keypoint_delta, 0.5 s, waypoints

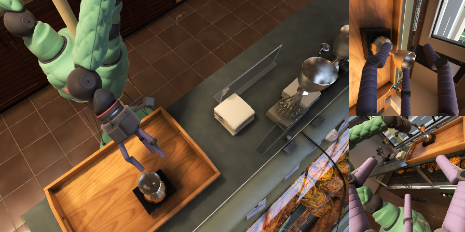R -609 528 435, 92 7 -38, -39 12 -91, 102. L -85 609 183, 56 64 -52, 75 -66 0, 63. Camera 799, -3 90 44, 100 4 0

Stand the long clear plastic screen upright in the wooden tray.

R501500499500500500500500500 L600507612526515617550501561
